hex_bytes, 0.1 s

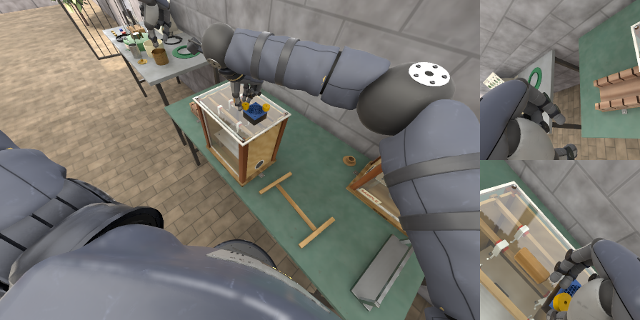R 9 335 453, 0 100 -1, 58 1 82, 30, tips 8 22 124, 24 67 125, 6 67 125, -10 40 66, -21 39 59. L -233 193 553, -29 95 12, -36 0 -93, 16, tips 15 -25 124, 16 -68 126, 6 -43 74, -10 -40 66, -21 -39 59. Base. Head 21 56. Camera 1417, 0 83 55, 100 0 0

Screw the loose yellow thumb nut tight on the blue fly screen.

7C07CF801800800800BFF8008008008008008008008008008008008008008008007FB7FE805800800800D63800800800800800800800800800800800800800800800802800803800800
